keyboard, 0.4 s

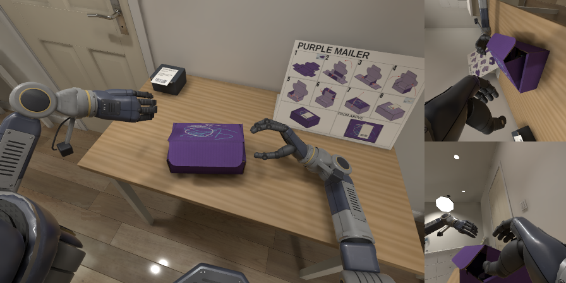R 127 461 355, -98 18 -3, -16 -77 62, 56, tips 15 12 125, 21 82 126, 4 82 126, -13 83 122, -27 85 109. L -201 407 429, 14 63 77, -98 -2 19, 42, tips 15 -18 125, 21 -75 125, 4 -75 125, -12 -76 122, -27 -78 110. Base. Head 12 52. Camera 1385, 0 79 62, 100 0 0

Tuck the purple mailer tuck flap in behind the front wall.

R> a38 f1 s1 x1
